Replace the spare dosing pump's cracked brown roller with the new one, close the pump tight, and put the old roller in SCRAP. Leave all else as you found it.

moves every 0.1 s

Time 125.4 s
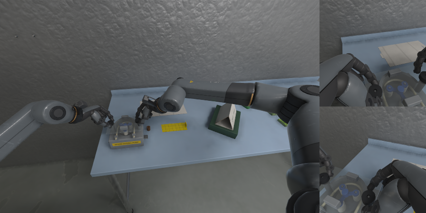C539 R471605359447582479475509596017t517523624i526570625m506544574r487541566e585551315 L437608356557582501513491401010t517473623i525438624m506455563r486457556e375580252 E486539

R499501502500494500500 Li499517494
R499500501 Lt497479493i499516494
Lt497481494i499514495
Rt500499500 Lt497483495i499513496
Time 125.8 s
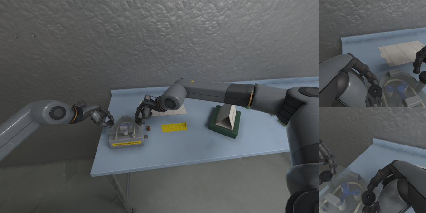C539 R471605359449582476470509595017t516523623i526570625m506544574r487541566e585552315 L437608356557582501513492401010t517473623i525438624m506455563r486457556e375580252 E486539

Rt500504500i499495500 Li499512496
Lt497484495
hold
Rt501503501i500497500 Lt497485496i499511497
Rt500503501i500499500 Li499511496
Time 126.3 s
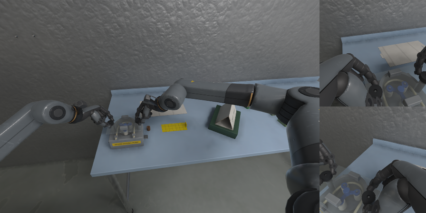C539 R471605359449582476470509595012t517527623i525565625m506544574r487541566e585552315 L437608356557582501513492401010t516473623i525437625m506455563r486457556e375580252 E486539

Rt500499500i500498499 Lt497484495i499512496
Rt501515495i498483494m500500499r500500498
Rt503527489i498472487m500500497r500500497
R499501499500504500500t503524492i498475490
R500501499500510500500t502520494i498479492m500500497r500500497 Lt498483495i499513496
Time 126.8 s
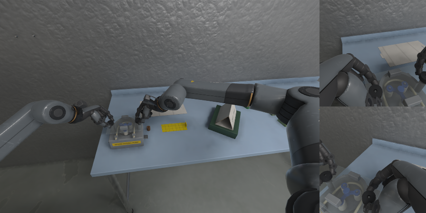C539 R471605359448582477471509595008t516529623i525563624m506544573r487541564e585551315 L437608356557582501513491401010t516473623i525437624m506455563r486457556e375580252 E486539

R500501498500515500500t504522492i498476490m500500497r500500497 Lt498482495i499514495
R500501498500516500500t505524492i498474489m500500497
R500501498500516500500t505522493i498475490m500500497r500500497
R500501499500517500500t506518495i498477491m500500497
